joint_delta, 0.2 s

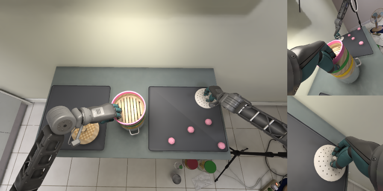R joints 32 64 -69 90 28 -30 56, 514 -392 26, 0 0 -100, 100 -1 0, 25, tips 15 26 125, 23 64 126, 6 68 125, -10 40 66. L joints -14 34 -8 135 60 -70 -35, 344 128 209, 8 -19 -98, -40 89 -21, 14, tips 16 -30 124, 20 -61 125, 4 -59 125, -13 -60 122. Torso joints 479. Base. Head 0 69. Camera 216 0 817, 36 0 -93, 0 -100 0

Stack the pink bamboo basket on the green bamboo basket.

R496495501494494503503491t500505500i500493500m500495500r500500500 L521507516528515468534534t499516500i500483499m500482500r501481500 T501
